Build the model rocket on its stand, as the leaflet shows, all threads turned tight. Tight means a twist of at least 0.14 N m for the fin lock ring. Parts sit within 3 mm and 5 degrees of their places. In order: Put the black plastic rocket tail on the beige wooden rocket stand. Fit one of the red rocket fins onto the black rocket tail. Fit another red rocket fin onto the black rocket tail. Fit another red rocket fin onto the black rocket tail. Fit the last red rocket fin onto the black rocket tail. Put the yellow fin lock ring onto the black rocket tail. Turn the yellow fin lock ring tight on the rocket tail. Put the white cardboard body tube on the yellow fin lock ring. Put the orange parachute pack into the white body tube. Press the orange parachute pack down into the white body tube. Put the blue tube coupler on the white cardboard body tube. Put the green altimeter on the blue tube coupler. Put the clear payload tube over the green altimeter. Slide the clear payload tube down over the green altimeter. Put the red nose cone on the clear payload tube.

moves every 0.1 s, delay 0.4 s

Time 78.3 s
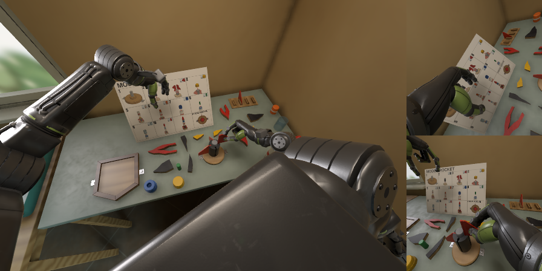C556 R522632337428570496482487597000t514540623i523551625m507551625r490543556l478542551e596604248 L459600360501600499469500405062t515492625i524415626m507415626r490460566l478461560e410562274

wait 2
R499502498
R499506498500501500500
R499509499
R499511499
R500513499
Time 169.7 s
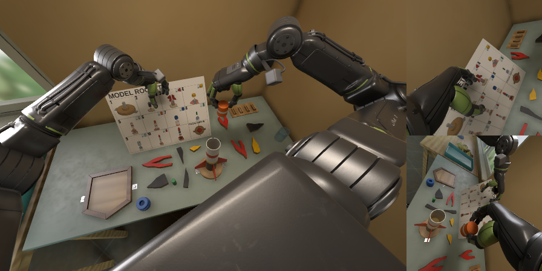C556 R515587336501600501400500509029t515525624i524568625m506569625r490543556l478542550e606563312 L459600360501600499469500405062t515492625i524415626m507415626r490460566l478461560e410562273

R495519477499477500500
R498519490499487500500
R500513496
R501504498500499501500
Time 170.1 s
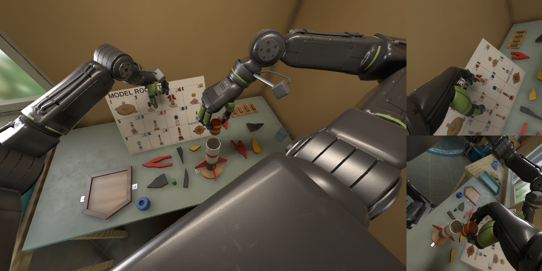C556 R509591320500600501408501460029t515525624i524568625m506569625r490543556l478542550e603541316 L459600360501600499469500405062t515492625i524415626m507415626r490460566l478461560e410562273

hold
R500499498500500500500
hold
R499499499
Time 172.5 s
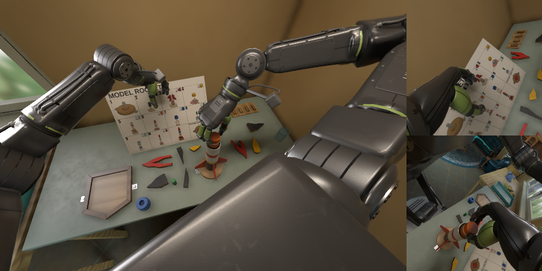C556 R509600316502600497417500444029t515524624i524568625m506569625r490543556l478542550e596531321 L459600360501600499469500405062t515492625i524415626m507415626r490460566l478461560e410562273

R500508498
R500506498
R500504499
R500502499
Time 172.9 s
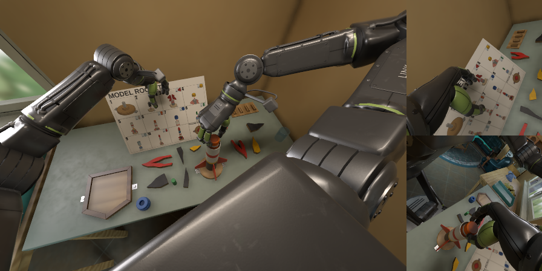C556 R509604316502600497417501444029t515524624i524568625m506569625r490543556l478542550e595531322 L459600360501600499469500405062t515492625i524415626m507415626r490460566l478461560e410562273

hold
hold
hold
Rt501506499i500496499m500497499
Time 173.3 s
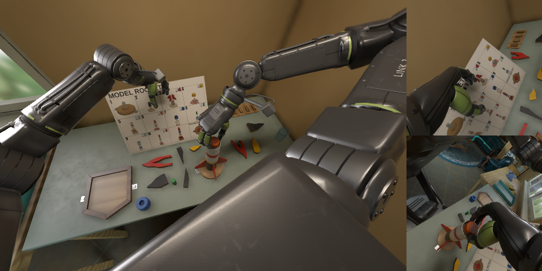C556 R509607316502600497417500445029t515524624i524568625m506569625r490543556l478542550e594531323 L459600360501600499469500405062t515492625i524415626m507415626r490460566l478461560e410562273

Rt499500500i500499500m500499500
Rt500498500i500502500m500502500
Rt500496500i500505500m500505500
Rt500490500i500511500m500511500r500499502l500499501
Rt500481500i500520500m500519500r500497503l501498505
Ri500516500r500498506l500499504
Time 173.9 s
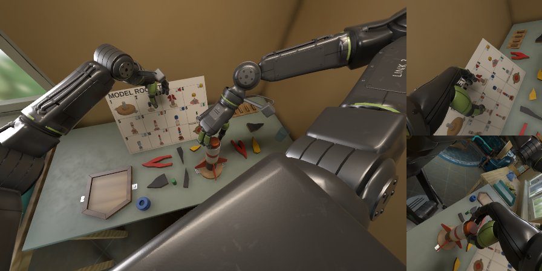C556 R509607316502600498417500445030t515523624i524569625m506569625r490543556l478542550e594531323 L459600360501600499469500405062t515492625i524415626m507415626r490460566l478461560e410562273

Rt500491500m500509500r500499504l501498504
Rl501499504
Rr500500502l501500504
Rr500500502
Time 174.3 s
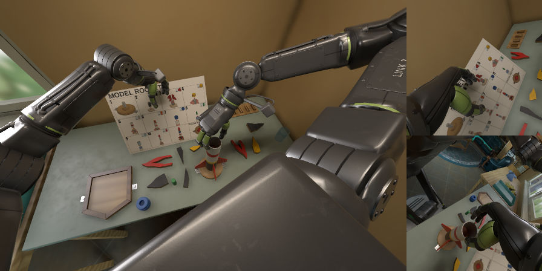C556 R509607316502600498417500445054t515512625i524581626m506581625r490541558l478540552e594531323 L459600360501600499469500405062t515492625i524415626m507415626r490460566l478461560e410562273

Rr500500502l500500502
R498496497r500500502
R495492495r500500502
R493488494r500500502
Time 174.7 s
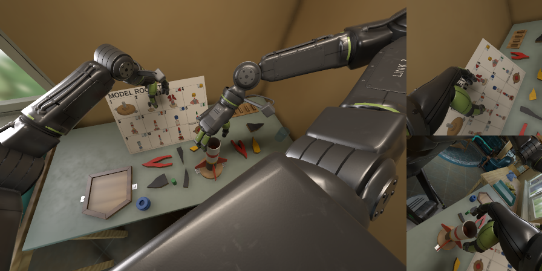C556 R509607316502600498417500445072t515503625i524590625m506590625r490540562l479539558e594531323 L459600360501600499469500405062t515492625i524415626m507415626r490460566l478461560e410562273

R492486494
R493486494
R493487494
R495490494
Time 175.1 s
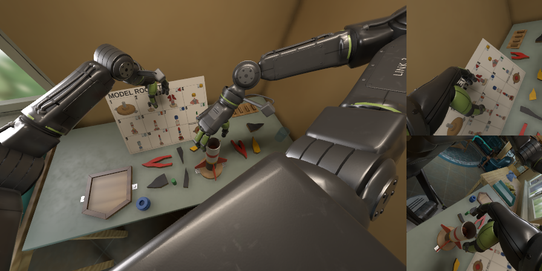C556 R508606315502600498417501444072t515503625i524590625m506590625r490540565l478539560e593530324 L459600360501600499469500405062t515492625i524415626m507415626r490460566l478461560e410562273

R497495496
R499498498
hold
hold
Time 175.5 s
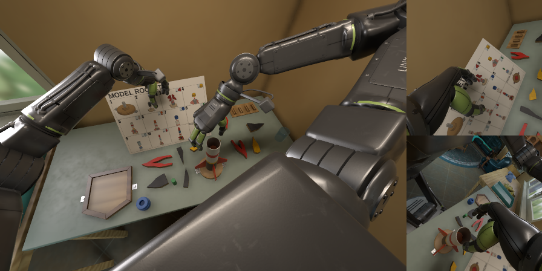C556 R505600314502600498417501445072t515503625i524590625m506590625r490540566l478539560e592526324 L459600360501600499469500405062t515492625i524415626m507415626r490460566l478461560e410562273

hold
R498499497498500503500t501488499i500512500m500513500
R496499496497500506500t501485498i500516499m500516500
R496500496496500508500
R495500495495500508500
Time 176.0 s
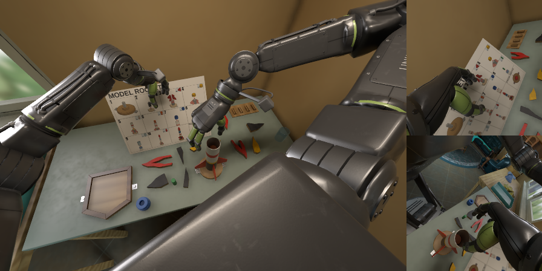C556 R504599313502600498417501445072t515503625i524590625m506590625r490540566l478539560e591525324 L459600360501600499469500405062t515492625i524415626m507415626r490460566l478461560e410562273

R495500495495500508500t500498500
R495500495496500508500
R495501495495500508500
R495503495495500508500
